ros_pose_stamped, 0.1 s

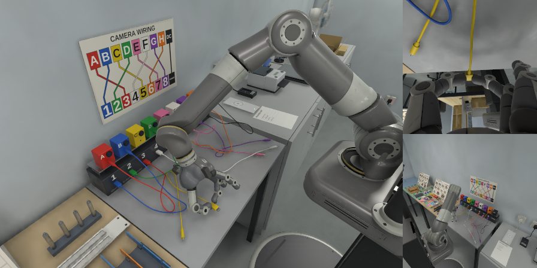R 332 373 910, -48 -17 -86, 18 -98 9, 9, tips 0 -19 158, 30 99 175, 0 14 161, -30 99 174. Base. Camera 1 725 1558, 59 -54 -60, -67 -75 1
pose: {position: {x: 0.3317, y: 0.3733, z: 0.9104}, orientation: {x: 0.962, y: 0.076, z: -0.254, w: 0.066}}
gripper: {position: 0.0094}
thumb: {thumb_x: 0.0000, thumb_y: -0.0191, thumb_z: 0.1581}
index: {index_x: 0.0303, index_y: 0.0994, index_z: 0.1747}
middle: {middle_x: 0.0000, middle_y: 0.0136, middle_z: 0.1605}
ring: {ring_x: -0.0303, ring_y: 0.0993, ring_z: 0.1740}
base: {forward: 0.0000, left: 0.0000, turn_left: 0.000}

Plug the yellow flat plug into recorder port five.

pose: {position: {x: 0.3318, y: 0.3730, z: 0.9110}, orientation: {x: 0.962, y: 0.078, z: -0.254, w: 0.067}}
gripper: {position: 0.0000}
thumb: {thumb_x: 0.0000, thumb_y: -0.0144, thumb_z: 0.1558}
index: {index_x: 0.0303, index_y: 0.0986, index_z: 0.1752}
middle: {middle_x: 0.0000, middle_y: 0.0060, middle_z: 0.1567}
ring: {ring_x: -0.0303, ring_y: 0.0949, ring_z: 0.1760}
base: {forward: 0.0001, left: 0.0000, turn_left: 0.000}
